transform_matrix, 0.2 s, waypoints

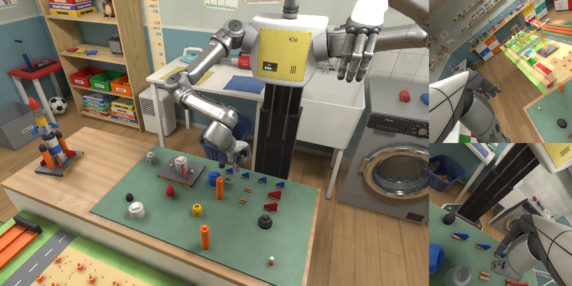R 548 -38 118, 3 20 -98, -96 27 2, 6, tips 16 34 134, 17 66 136, 7 47 80, -11 43 71. L 632 238 595, 0 0 -100, -100 0 0, 104, tips 9 10 133, 25 -112 135, 7 -113 135, -11 -113 131. Base. Camera 1328 197 830, -74 -32 -59, -39 92 -1
right matrix: -0.265 -0.964 0.032 0.548 -0.944 0.266 0.195 -0.038 -0.197 0.022 -0.980 0.118; gripper: 0.006; thumb: 0.016 0.034 0.134; index: 0.017 0.066 0.136; middle: 0.007 0.047 0.080; ring: -0.011 0.043 0.071
left matrix: -0.001 -1.000 -0.002 0.632 -1.000 0.001 0.001 0.238 -0.001 0.002 -1.000 0.595; gripper: 0.104; thumb: 0.009 0.010 0.133; index: 0.025 -0.112 0.135; middle: 0.007 -0.113 0.135; ring: -0.011 -0.113 0.131
base: 0.000 0.000 0.000

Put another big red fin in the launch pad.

right matrix: -0.172 -0.985 0.023 0.553 -0.964 0.173 0.201 0.018 -0.202 0.013 -0.979 0.118; middle: 0.007 0.047 0.079; ring: -0.011 0.043 0.070
left matrix: -0.001 -1.000 -0.001 0.632 -1.000 0.001 0.000 0.239 0.000 0.001 -1.000 0.595
